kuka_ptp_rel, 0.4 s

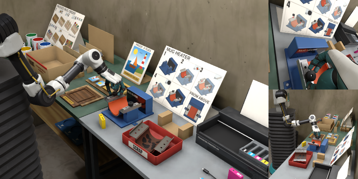R joints 11 12 95 -21 -88 60, 450 -389 108, -1 0 -100, 45 -89 -1, 28, tips 13 25 124, 26 68 125, 6 69 125, -11 42 56, -22 42 51. Torso joints 440. Base. Camera -769 -1297 952, 74 48 -48, 54 -84 0

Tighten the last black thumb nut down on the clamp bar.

PTP_REL {A1 -8.83, A2 16.21, A3 8.49, A4 34.79, A5 16.68, A6 -35.27}
GRIP(24.2)
SET_thumb({thumb_x 2.0, thumb_y 6.2, thumb_z 0.0})
SET_index({index_x -2.8, index_y -2.5, index_z 0.0})
SET_middle({middle_x 0.0, middle_y -1.6, middle_z 0.1})
SET_ring({ring_x 0.1, ring_y -1.0, ring_z 8.3})
SET_little({little_x 0.7, little_y -1.8, little_z 7.7})
